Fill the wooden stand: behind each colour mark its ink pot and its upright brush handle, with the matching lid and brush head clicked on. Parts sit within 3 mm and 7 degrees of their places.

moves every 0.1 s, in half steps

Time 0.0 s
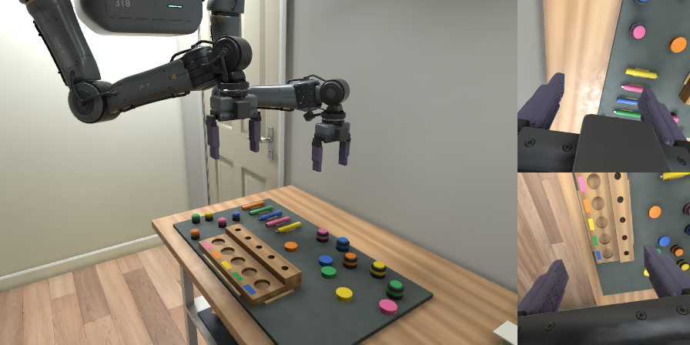C519 R483553440500600500584500554094e399524459 L550578491500600500416500446094e473530539

hold
hold
Re499498484
Re500496473
Re501494475
Re503494479
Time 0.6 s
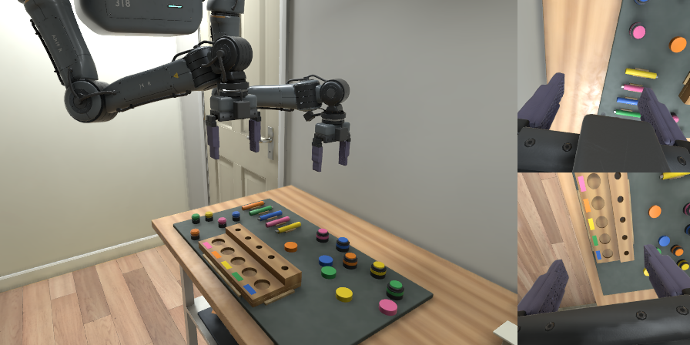C519 R483553440500600500584500554094e399524455 L550578491500600500416500446094e473530539

hold
hold
hold
hold
B501499503
B503496510
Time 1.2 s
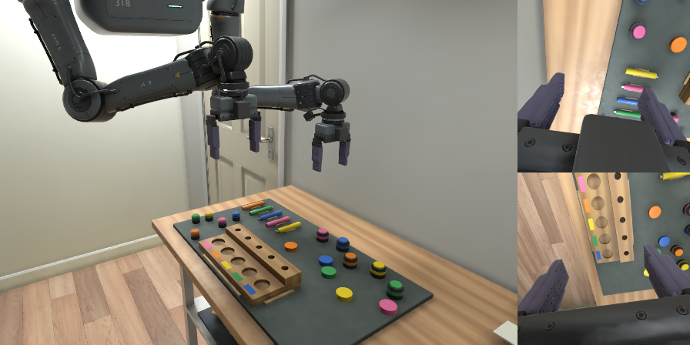C519 R484553441500600500584500554094e399523453 L550578492500600500416500446094e473530539

B506494517
B508491523
B510489529
B512487536
B515485542
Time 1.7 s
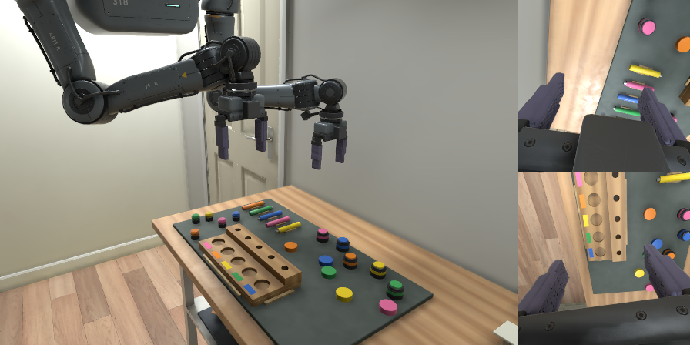C519 R489553441500600500578500562094e404523445 L549578498500600500422500438094e468530537

B517483548
B519481553
B520479558
B522477563
B524476567
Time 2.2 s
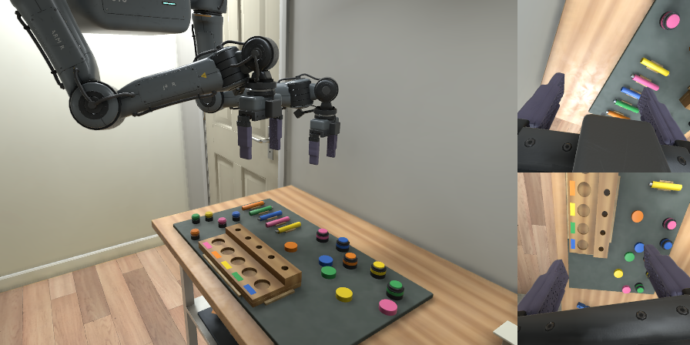C519 R500553442500600500563500578094e416523428 L547578511500600500437500423094e459530532

B525475571
B526474574
B527473577
B528472579
B529472580
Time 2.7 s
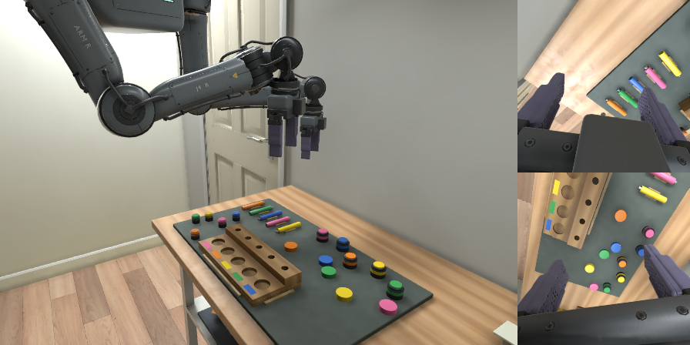C519 R512553448500600500541500591094e437523411 L540578526500600500459500409094e449530523

B530471582
B530471582
B529471582
B529472581
B529472581
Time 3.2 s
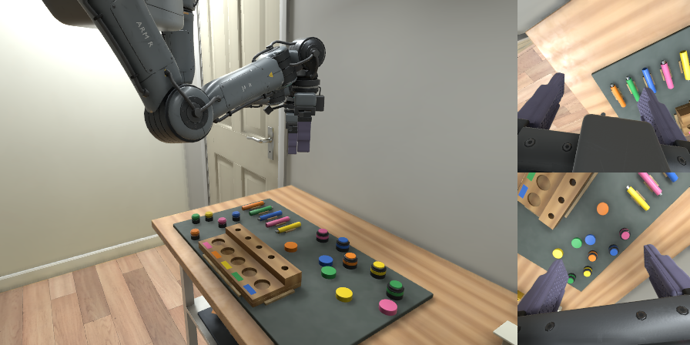C519 R526553459500600500507500600094e465523400 L525578543500600500493500400094e441530510

B528472579
B527473576
B526474574
B525475571
B524476567
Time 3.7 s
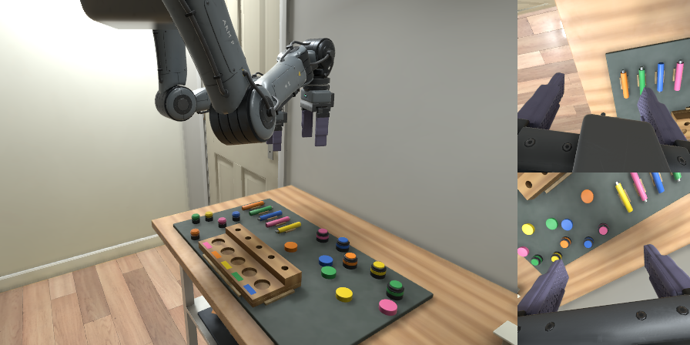C519 R533553471500600500480500598094e493523398 L510578552500600500520500402094e438530496

B523478563
B521479559
B518481553
B516483547
B515485542
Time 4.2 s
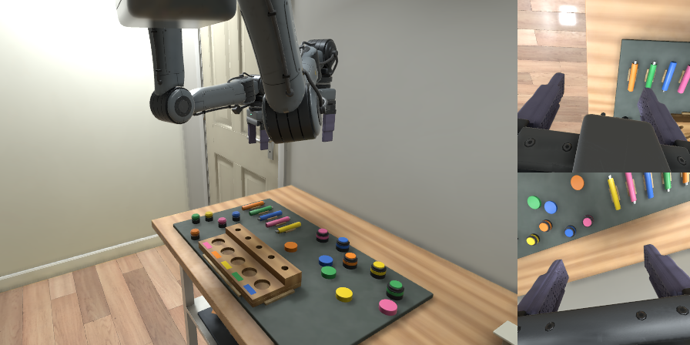C519 R537553483500600500457500590094e514523402 L495578556500600500543500410094e438530486

B513487536
B510489530
B507491523
B505494517
B503497510
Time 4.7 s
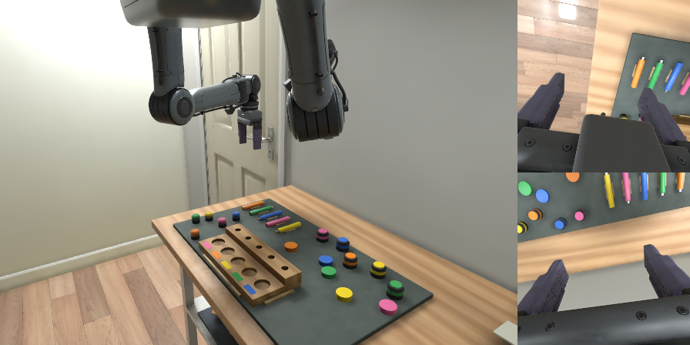C519 R538553489500600500448500585094e523523405 L488578556500600500552500415094e439530480

hold
hold
R502502496500500500460
R507516478500498500460
R515532454500496500460
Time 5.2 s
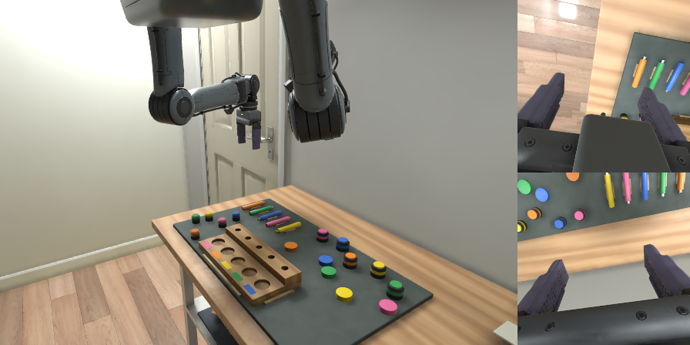C519 R538554488500600500447500585094e523524403 L488578557500600500553500415094e439530480

R520544433500494500500
R522552423500494500500
R524556419500494500472
R524556419500494500500
R524556419500494500500
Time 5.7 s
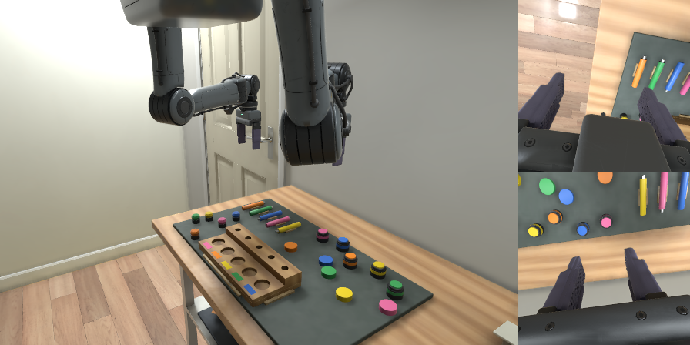C519 R544567469500600500442500582050e518529383 L488578557500600500553500415094e439530480

R526556418499492499500
R527554419499492499500
R525556421500494500500
R524556419500494500500
R524554419500494500500
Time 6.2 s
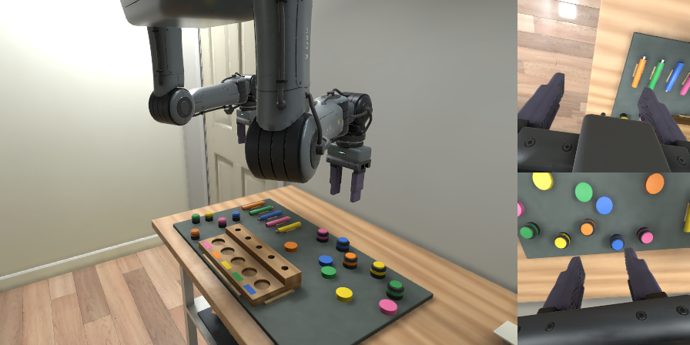C519 R551584444500600500436500577050e505530368 L487578557500600500553500415094e439530480

R525554421500494500500
R525556421499494499500
R526556418499494499500
R526554418500494500500
R525554421500492500500
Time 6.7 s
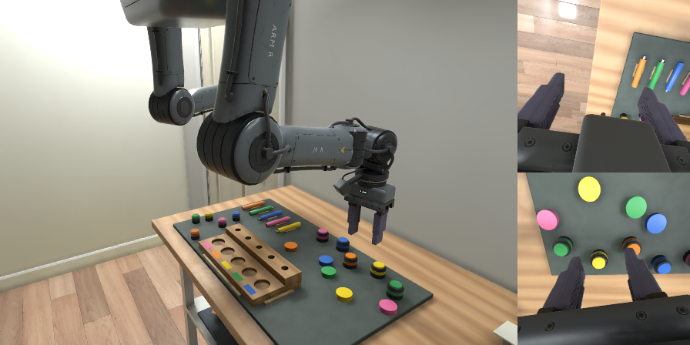C519 R558600421499600500432499573050e489528366 L488578556500600500553500415094e439530480

R524556422500492497500
R525556421500494497500
R522556423500494500500
R520550439
R514542458499498499500
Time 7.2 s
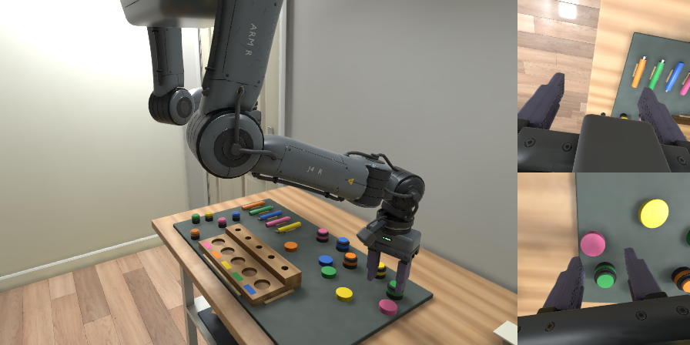C519 R564615400499600501428499569050e485527371 L488578556500600500553500415094e439530480

R507524481499498499500
R503506494
hold
hold
R499518499
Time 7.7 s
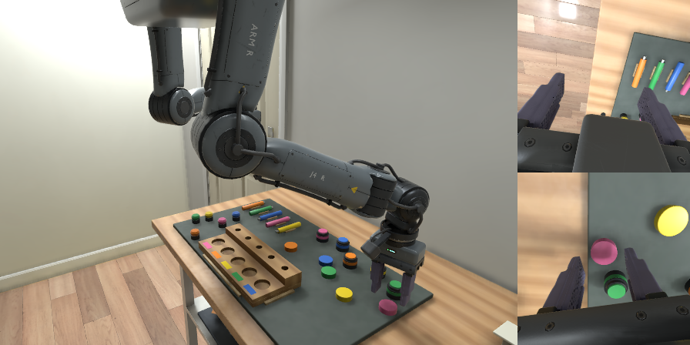C519 R565618398500600500427500568050e486528371 L488578557500600500553500415094e439530480

R499536499
R500538500
R500532500500500500460
R500518500500500500460
R501504499500500500460
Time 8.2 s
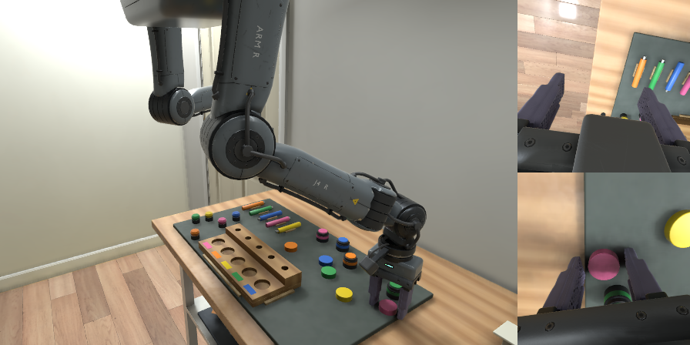C519 R565626397500600500427500568050e489528372 L488578557500600500553500415094e439530480

hold
R499500499500500500460
R500500500500500500490
R499496501500500500490
R497472508500496500490
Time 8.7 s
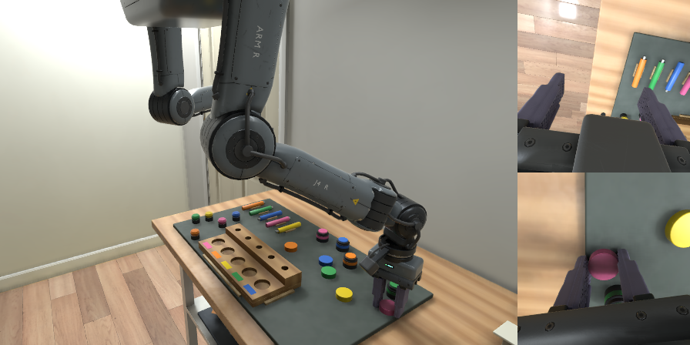C519 R565626397500600500427500568035e489528372 L488578557500600500553500415094e439530480

R493450522500492500500
R485448549500480500500
R476456575500468500500
R471472593500462500500
R469488598500460500500
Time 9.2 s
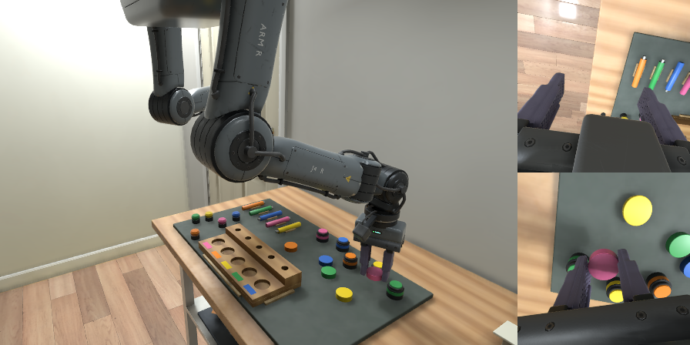C519 R560614413500600500413500550035e489528367 L488578556500600500553500415094e439530480

R469494598501460501500
R469496598501460501500
R471494599500460500500
R469494598500460500500
R469496598501460501500
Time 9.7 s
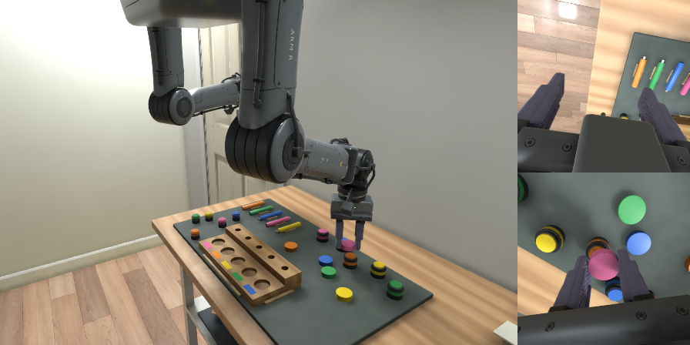C519 R553613438501600499401501517035e501530371 L488578557500600500553500415094e439530480

R468496599501460501500
R471496599500460500500
R472498595500460500500
R475502579501468501500
R480508558501476501500
